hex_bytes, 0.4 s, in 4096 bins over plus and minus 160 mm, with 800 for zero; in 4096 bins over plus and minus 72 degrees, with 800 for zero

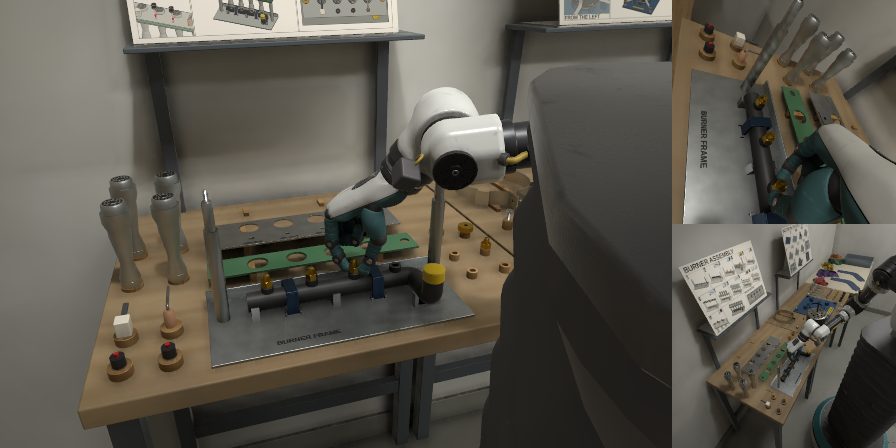R 19 339 568, 0 100 -1, -93 0 37, 3, tips 15 34 124, 16 60 125, 7 44 68, -10 40 60, -21 39 55. Base. Camera 393, -1 44 90, 100 2 0

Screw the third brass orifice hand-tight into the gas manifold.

7F27FC7FE7FC807CB6FFF8008008008008008008028027D080280C7EC7FA8177D4800800800
